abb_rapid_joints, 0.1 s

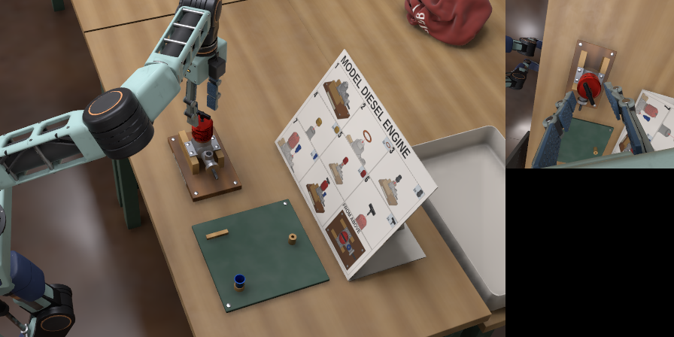R joints 18 62 82 86 118 -84 -68, 525 237 180, 0 0 -100, 74 67 1, 55. Torso joints 399. Base. Camera 366 -933 1382, 15 63 -76, 98 -18 5
MoveAbsJ [17.9,62.3,81.6,85.9,118.3,-84.3,-67.6], vmax, fine, tool0;
g_MoveTo 55.0;
Set_torso [399.3];
Set_base [0.0,0.0,0.0];

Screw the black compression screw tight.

MoveAbsJ [18.1,64.8,84.4,85.7,115.5,-86.8,-93.8], vmax, fine, tool0;
